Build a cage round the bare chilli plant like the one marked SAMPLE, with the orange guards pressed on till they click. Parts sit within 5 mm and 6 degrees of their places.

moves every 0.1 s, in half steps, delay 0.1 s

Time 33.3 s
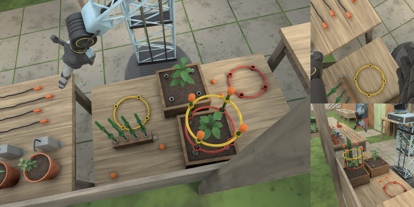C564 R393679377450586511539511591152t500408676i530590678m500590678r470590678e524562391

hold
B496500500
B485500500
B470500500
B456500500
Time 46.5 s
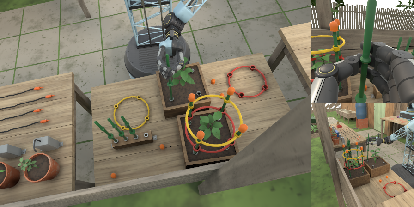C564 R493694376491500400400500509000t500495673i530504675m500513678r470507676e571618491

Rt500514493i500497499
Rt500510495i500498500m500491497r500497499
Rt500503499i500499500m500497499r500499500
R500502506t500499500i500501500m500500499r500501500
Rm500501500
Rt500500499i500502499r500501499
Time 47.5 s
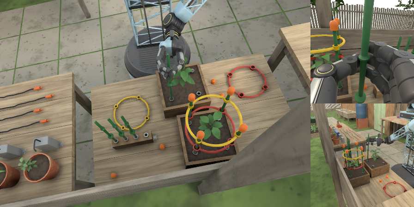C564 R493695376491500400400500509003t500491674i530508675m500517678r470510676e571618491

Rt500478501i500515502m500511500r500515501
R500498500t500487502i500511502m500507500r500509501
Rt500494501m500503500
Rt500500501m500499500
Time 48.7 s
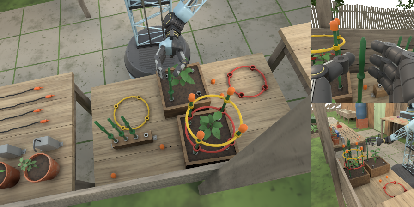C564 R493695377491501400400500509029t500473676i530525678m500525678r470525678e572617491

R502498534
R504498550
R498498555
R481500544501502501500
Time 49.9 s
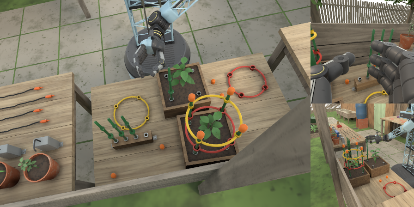C564 R466697379480505402402500521029t500473676i530525678m500525678r470525678e565622481

R457516402497506500500
R460516402496504501500
R459518406497504503500
R457520419497504503500
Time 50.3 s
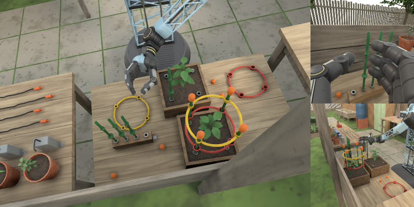C564 R456701359476502403403500524029t500473676i530525678m500525678r470525678e555627468

R461518432497502500500
R471514453497500500500
R481508469
R492504486
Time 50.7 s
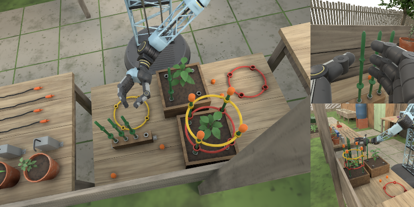C564 R449704346474500403403500526029t500473676i530525678m500525678r470525678e546633459

hold
hold
hold
hold
R496502487
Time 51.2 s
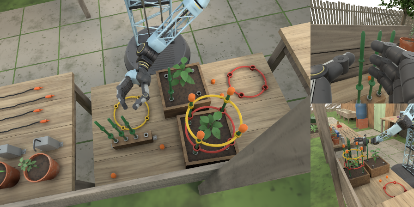C564 R448704345474500403403500526029t500473676i530525678m500525678r470525678e544634458

R492502472
R488502456
R485500450500502500500
R485500450
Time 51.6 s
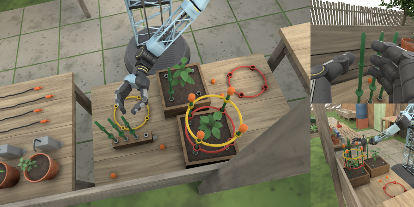C564 R447705340474500403403500526029t500473676i530525678m500525678r470525678e542635456

R486500455t500502500i500498500m500498500r500499500
R489500463t500506500i500495500m500495500r500496500
R493500473i500495500m500495500
R496500487t500506500i500495500m500495500r500496500
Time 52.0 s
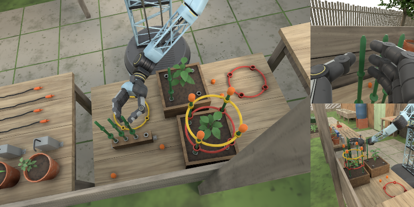C564 R444705329473499404404500527023t500476676i530522678m500522678r470523678e536635451

R499500496t500506500i500495500m500495500r500496500
Rt500505500i500495500m500495500r500496500
Rt500505500i500495500m500495500r500496500
Rt500505500i500495500m500495500r500496500
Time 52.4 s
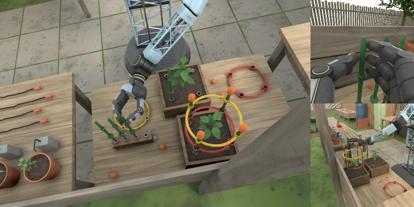C564 R444705328474500404404500526011t500482676i530516678m500516678r470518678e535635450

Rt500501500i500499500m500498500r500496500
Rt500500499i500500499m500500499r500495500
Rm500500499r500499500
Rt500510496i500494498m500494498r500498499
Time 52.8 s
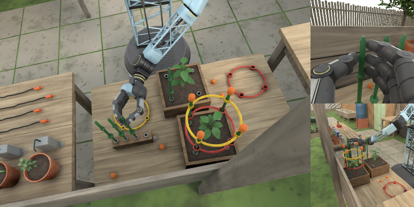C564 R444705328474500404404500526010t500482677i530516678m500515678r470514678e535635450

Rt500519493i500490497m500490497r500494497
Rt500523490i500487496m500487496r500490496
Ri500487495r500490496
R500496500m500487495
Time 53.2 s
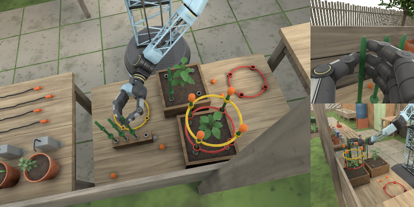C564 R444705328474500404404500526006t500485676i530515678m500515678r470514678e535635450

R500482500e503480494
R500462500t500520491e509468494
R500438500
R499422501
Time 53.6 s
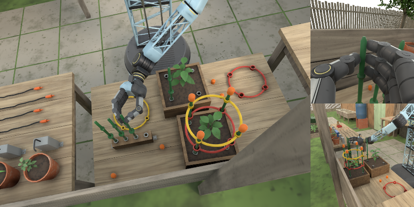C564 R444700328474500404404500526006t500485676i530515678m500514678r470514678e536632449

R500410500
R499412501
R503422506500498500500
R510434516500496500500
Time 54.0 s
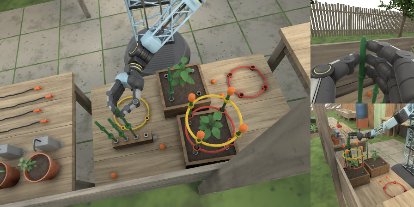C564 R444682329474500404404500526006t500485676i530515678m500514678r470515678e541620450

R522456534500492500500
R533470551500486500500
R546482573500480500500
R554484584499476499500
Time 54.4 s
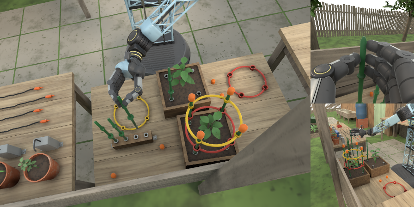C564 R449673337481501402402500519006t500485676i530515678m500514678r470515678e546612453

R560486593499476499500
R563486593499476501500
R568486587499480501500
R570484580497484500500
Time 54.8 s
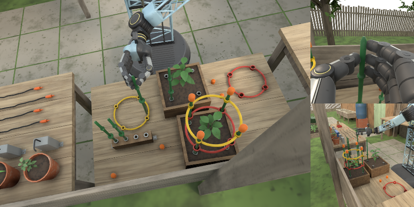C564 R462670356497501400400500503006t500485676i530515678m500514678r470515678e555612462

R571482562499494499500t500519491m500486494
R567484543500502500500
R561486516499512501500
R550488494497522500500
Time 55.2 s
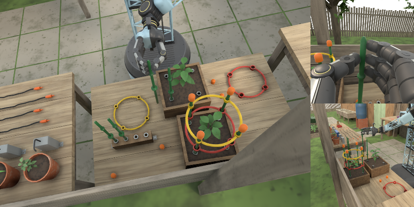C564 R476667368500500400400500500006t500485676i530514678m500514678r470514678e565607476

R543490472497530500500
R536492459500536500500
R535494449500540500500
R530494445500540500500e511472523
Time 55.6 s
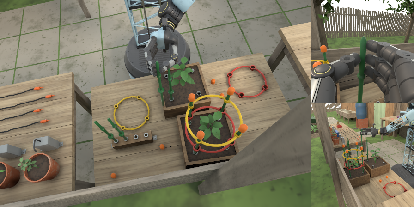C564 R484665362478499402402500522006t500485676i530514678m500514678r470514678e571597486

R535496449500536500500
R540496458500530500500
R553498477501520499500
R565500495501510499500
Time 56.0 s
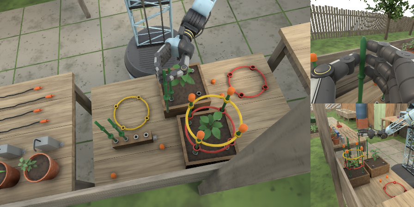C564 R491664353456499410410500544006t500485676i530514678m500514678r470515678e572594490

R576500524500494500500
R581500546500480500500
R578500566500468500500
R568500573500462500500t500518492i500486494r500489495
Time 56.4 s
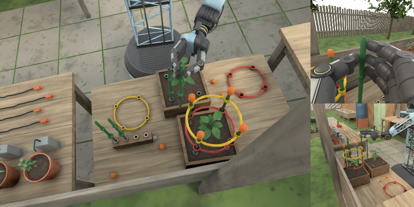C564 R505664357460500408408500540006t500485676i530514678m500514678r470514678e576592499

R560502573500460500500
R557504570500460500500
R554504564500462500500
R550504560500466500500
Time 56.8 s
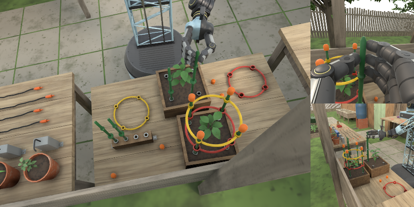C564 R521665374489500401401500511006t500485676i530514678m500514678r470514678e581592514

R539510549500472500500
R526518536500480500500
R514526517500488500500
R506528506499494499500
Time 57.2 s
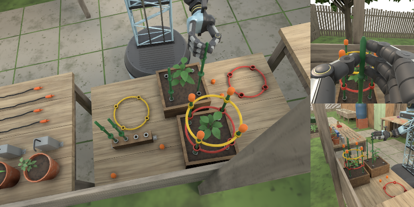C564 R529667383506500400400500494006t500485676i530514678m500514678r470514678e582594521

R501520501
hold
hold
hold
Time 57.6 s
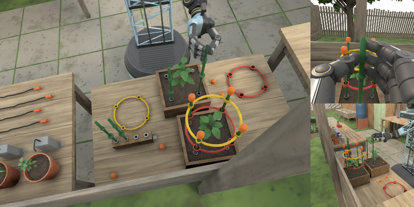C564 R529671384508500400400500492006t500485676i530514678m500514678r470514678e582599521

hold
R500504500
R500508500
R500512500
R501512499
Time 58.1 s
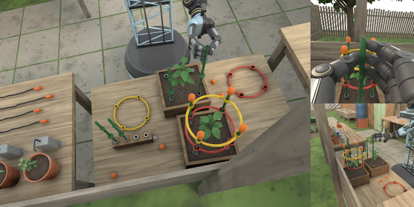C564 R530672384508500400400500492006t500485676i530514678m500514678r470514678e582599521

R503512500
R501512501t500518493m500485494
R500512500
R499512499
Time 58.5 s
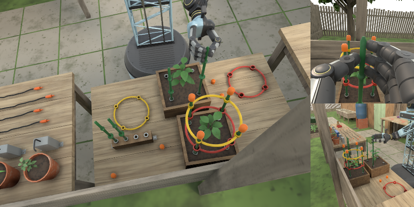C564 R530674384508500400400500492006t500485676i530514678m500514678r470514678e582601520

R499510499
R499506501
hold
R500500500
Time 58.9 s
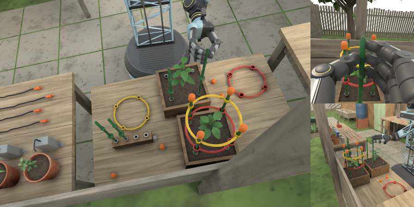C564 R530676383508500400400500492006t500484676i530514678m500514678r470514677e582603520

hold
hold
R500512500
R500526500
R500542500
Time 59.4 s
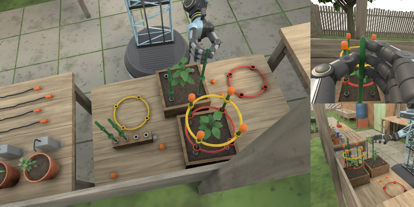C564 R530677383508500400400500492006t500484676i530514678m500514678r470514677e582604520

R500550500
R499556501
R497556500
R499546499
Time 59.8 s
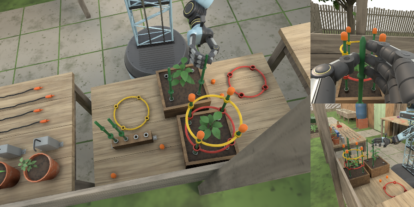C564 R530687384508500400400500492006t500484676i530513678m500514678r470514677e581612519

R500532500
R501516501
R501508501501500501500
hold
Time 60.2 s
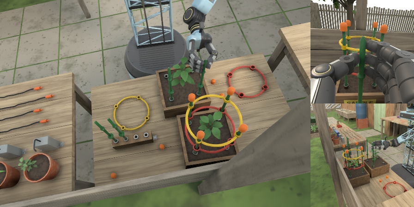C564 R530694383508499400400500492006t500484676i530514678m500514678r470514677e580618518

hold
Rt500516494i500489496m500487495r500492497
R501502499t500507498i500495498m500495498r500496499
Rt500499500i500501500m500501500r500501500
hold
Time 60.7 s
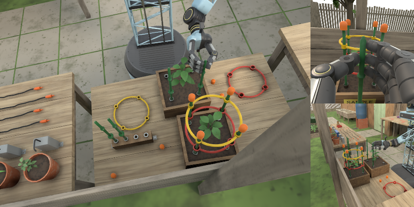C564 R530695383508500400400500492007t500484676i530514678m500514678r470514678e580618517

Rt500499500
Ri500500499m500500499r500500499
Rt500498499i500501499m500501499r500502499
Rt500493499i500505499m500506499r500506499
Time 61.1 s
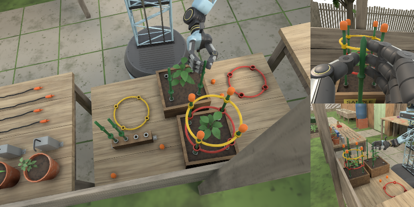C564 R530695383508500400400500492010t500483677i530516678m500516678r470517678e580618517

Rt500490500i500510500m500510500r500510501
Rr500508501
Rt500495500i500505500m500504500r500504501
Ri500501500
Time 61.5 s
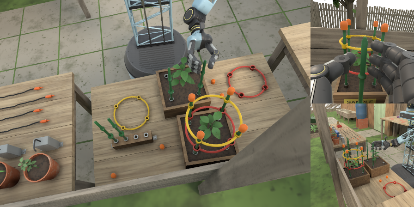C564 R530695383508500400400500492028t500474676i530525678m500525678r470525678e580618518

hold
Rr500499500e497478475
Re495458452
Re491452439
R497502500e487454435
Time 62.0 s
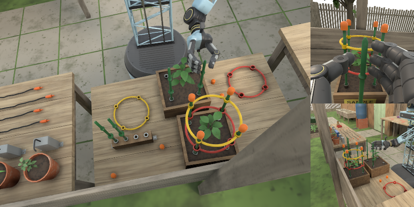C564 R530695383508500400400500492029t500473676i530526678m500525678r470525678e579613513

Re484454435
Re482456439
Re479460439
Re475460435
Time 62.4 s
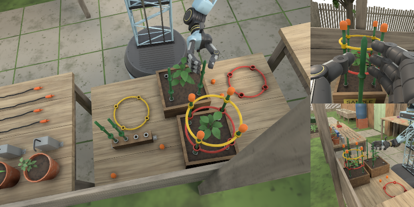C564 R530695383507500400400500493029t500473676i530526678m500525678r470525678e577604500

Re475462437
Re471464439
R499502501e470470440
Re468470442
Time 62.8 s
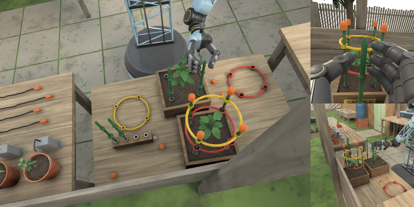C564 R530694383507500400400500493029t500473676i530526678m500525678r470525678e571595487

Re465468442
Re462474442
Re461476443
Re458478443
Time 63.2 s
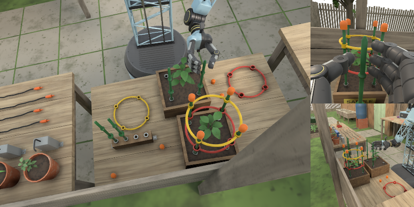C564 R530695384507500400400499493029t500473676i530526678m500525678r470525678e564589475

R500500500e457480444
Re455484446
Re454486447
Re454488450
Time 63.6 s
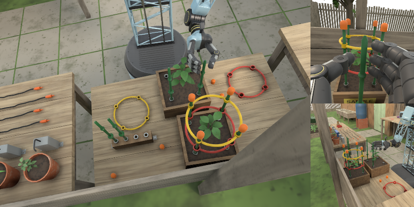C564 R530695383507500400400499493029t500473676i530525678m500525678r470525678e556585464

hold
hold
hold
R498500518
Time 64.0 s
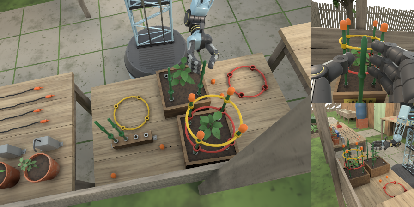C564 R530695383507500400400499493029t500473676i530525678m500525678r470525678e550583457

R494498537e506500506
R492496555501500499500e507496507
R487492558e508494509
R474480545503502500500e503480506
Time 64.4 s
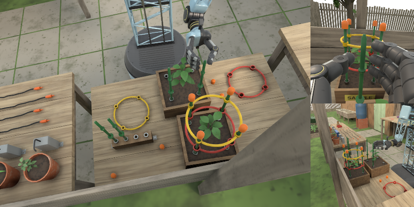C564 R529694390508500400400500492029t500473676i530525678m500525678r470525678e551582459

R457464528504502499500e493460499
R436448512507506499500e477442491
R418440505508508500500e466436485
R407440496507512501500e461432480
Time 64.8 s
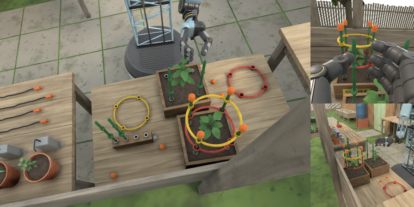C564 R521688397506504400400501494029t500473676i530525678m500525678r470525678e550575459

R401450490506514500500e455444474
R396464482504516499500e452462468
R393476473503516500500e451478464
R394488466500518500500e452494460
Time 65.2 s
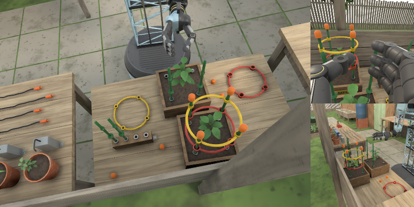C564 R503678396498508400400500502029t500473676i530525678m500525678r470525678e541564453

R394500461499520501500e450510457
R399514454496520501500e454524456
R403524449496520501500e454536456
R407530445494520500500e454542456
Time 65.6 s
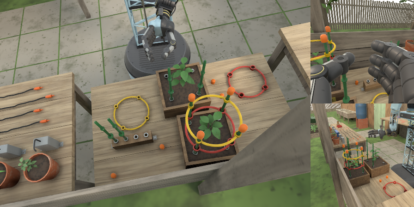C564 R478677387484508402401500516029t500473676i530525678m500525678r470525678e530565444

R410534442494520500500e452544457
R416540437496520501500e452546460
R422542431497518503500e454550464
R429546427497514503500e451550464
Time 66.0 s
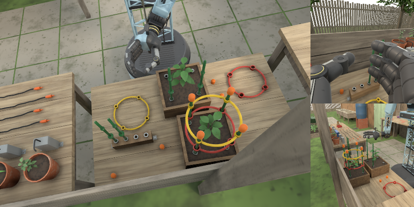C564 R459684374470503405404501530029t500473676i530525678m500525678r470525678e521574435

R436548423497512500500
R442552417497512500500
R450554415499510501500
R463550419e459550478
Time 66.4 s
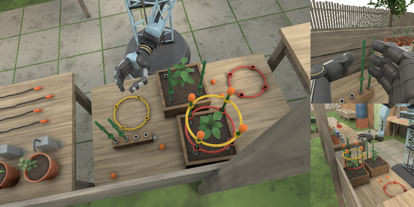C564 R445694358461500408408501539029t500473676i530525678m500525678r470525678e511586428

R474544430501504499500e463540483
R484532449501502499500e476530490
R492524466e486524494
R499508482e492508494
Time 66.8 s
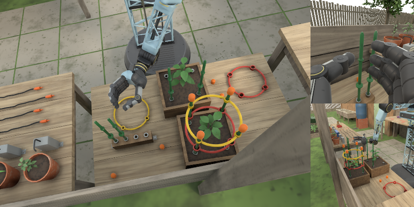C564 R438703344458500409409501542029t500473676i530525678m500525678r470525678e504596425

R500500494
hold
hold
hold
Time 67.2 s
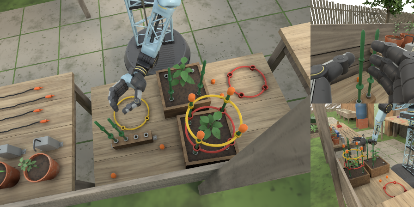C564 R438704341458500409409500542029t500473676i530525678m500525678r470525678e503597424

hold
R495500486
R486500472500502500500
R479500459
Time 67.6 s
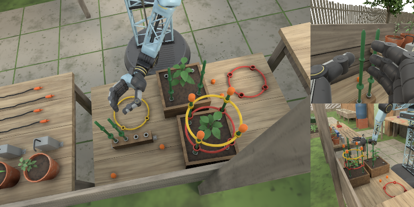C564 R438704341458500409409500542029t500473676i530525678m500525678r470525678e502597424

R477500453
R475498454
R479498459t500502500i500499500m500499500r500498500
R485500467t500505500i500496500m500496500r500495500
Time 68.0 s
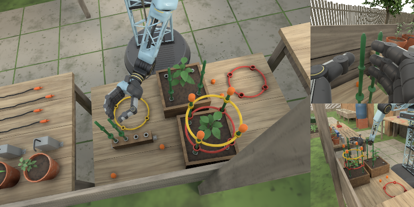C564 R433704331457500410410500543029t500473676i530525678m500525678r470525678e499599423

R489500474t500505500i500496500r500495500e480504491
R492500486t500505500i500495500m500496500r500495500
Rt500505500i500496500m500496500r500495500
R501498501500500500500t500505500i500496500m500496500r500495500
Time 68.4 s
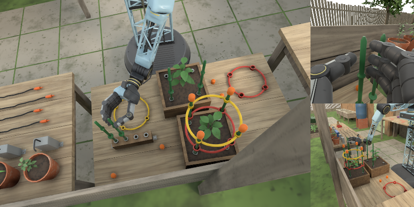C564 R430704326457500410410500543021t500477676i530521678m500521678r470520678e495600422

Rt500505500i500495500m500496500r500495500
R500500500t500505500m500496500r500495500
Rt500505500i500495500m500496500r500495500
Rt500500499i500495500m500496500r500500499
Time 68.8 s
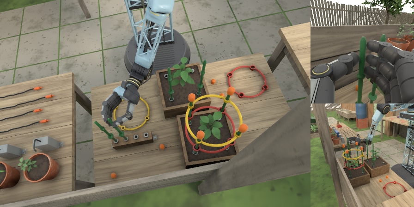C564 R431704326457500410410500543011t500482676i530516678m500517678r470515679e495600422

Rt500499499i500500499m500495500r500500499
Rt500506498i500498499m500499500r500495499
Rt500515495i500495498m500496498r500491498
Rt500522491i500490497m500493497r500488496
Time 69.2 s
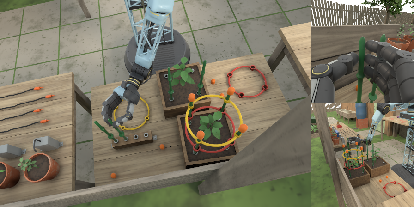C564 R431704326457500410410500543009t500482676i530515678m500514678r470514678e495600422

Rt500522490i500489496m500490496r500487495
R500498500
R500482500
R500462500
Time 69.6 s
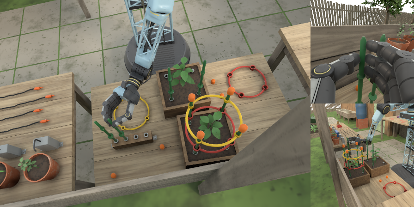C564 R431704326457500410410500543006t500485676i530514678m500514678r470514679e495600422

R500438500e506444503
R500424500e504430504
R499414499e508420509
R499414501e508422511
